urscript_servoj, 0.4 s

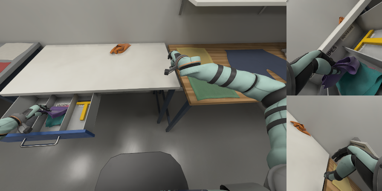R joints 68 62 -57 113 39 -78 100, 624 -185 967, 50 0 -87, 87 1 50, 44, tips 12 11 104, 18 67 106, 3 67 105. L joints -9 68 3 84 -77 26 127, 446 564 764, 32 -4 -95, -94 11 -32, 0, tips 14 -32 106, 20 -44 106, 5 -44 106. Torso joints 201. Base. Head -3 45. Camera 164 -3 1310, 57 -4 -82, -5 -100 1
servoj([1.1909, 1.0823, -0.9998, 1.9775, 0.6738, -1.3669, 1.7374]) # right
rq_move(116) # right
set_thumb([0.012, 0.011, 0.104]) # right
set_index([0.018, 0.067, 0.106]) # right
set_middle([0.003, 0.067, 0.105]) # right
servoj([-0.1590, 1.1806, 0.0569, 1.4666, -1.3435, 0.4471, 2.2164]) # left
rq_move(255) # left
set_thumb([0.014, -0.032, 0.106]) # left
set_index([0.020, -0.044, 0.106]) # left
set_middle([0.005, -0.044, 0.106]) # left
set_torso([0.201])
set_base([0.000, 0.000, 0.0000])
set_head([-0.0521, 0.7869])

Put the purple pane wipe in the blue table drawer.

rq_move(115) # right
set_index([0.018, 0.068, 0.106]) # right
servoj([-0.1424, 1.2571, -0.0580, 1.4520, -1.3956, 0.4542, 2.3210]) # left
set_thumb([0.015, -0.057, 0.095]) # left
set_index([0.016, -0.027, 0.099]) # left
set_middle([0.004, -0.035, 0.101]) # left
